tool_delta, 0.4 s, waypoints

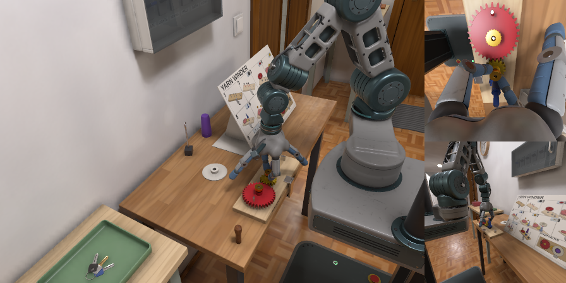R 132 670 728, 1 100 0, -19 0 98, 21, tips 0 -20 157, 117 0 144, 0 20 157, -116 0 144. Base. Camera 1500, -4 60 80, 100 7 0

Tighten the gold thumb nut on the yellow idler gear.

R501500500500501443508t500497500i504500497m500504500r496500497 B500500500
